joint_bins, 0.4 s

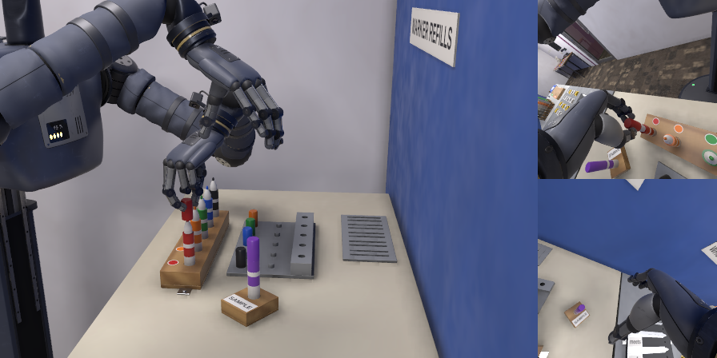R joints 97 34 -67 98 -114 98 -123, 580 -131 324, 0 0 -100, 100 0 0, 96, tips 15 -12 123, 21 106 124, 4 106 125, -13 107 122, -28 104 102. L joints 58 14 -46 102 88 -97 -40, 417 -28 162, 1 -3 -100, 44 90 -2, 14, tips 15 -31 124, 24 -60 125, 6 -61 125, -10 -42 59, -22 -40 53. Torso joints 702. Base. Camera 945 -867 517, -38 87 -31, 92 39 -1

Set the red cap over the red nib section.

128 128 128 128 128 128 128 255 128 128 128 128 128 128 128 128 128 128 128 128 128 128 128 119 131 124 128 122 134 120 31 127 133 129 129 124 128 128 126 129 128 128 128 128 128 128 128 128 128 128
